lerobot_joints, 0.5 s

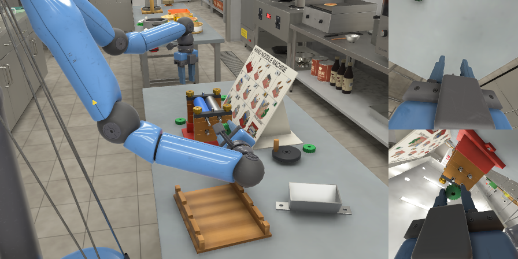R joints 31 16 60 85 -107 30, 506 -224 124, 23 97 -1, -69 16 -71, 36. L joints 17 36 63 0 -98 -88, 616 380 87, 0 0 -100, -95 -32 0, 40. Torso joints 731. Base. Camera 64 -1124 600, 32 85 -42, 93 -37 -4
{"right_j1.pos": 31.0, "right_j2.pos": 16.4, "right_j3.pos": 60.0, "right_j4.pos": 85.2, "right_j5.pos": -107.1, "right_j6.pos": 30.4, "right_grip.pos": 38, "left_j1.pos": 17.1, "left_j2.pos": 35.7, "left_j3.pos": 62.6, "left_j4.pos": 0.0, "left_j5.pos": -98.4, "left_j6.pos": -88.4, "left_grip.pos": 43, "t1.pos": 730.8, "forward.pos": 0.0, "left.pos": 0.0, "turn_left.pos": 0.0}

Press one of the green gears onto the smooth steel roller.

{"right_j1.pos": 27.4, "right_j2.pos": 15.3, "right_j3.pos": 61.1, "right_j4.pos": 86.4, "right_j5.pos": -104.2, "right_j6.pos": 30.5, "right_grip.pos": 0, "left_j1.pos": 17.1, "left_j2.pos": 35.7, "left_j3.pos": 62.6, "left_j4.pos": 0.1, "left_j5.pos": -98.4, "left_j6.pos": -88.5, "left_grip.pos": 43, "t1.pos": 730.8, "forward.pos": 0.0, "left.pos": 0.0, "turn_left.pos": 0.0}
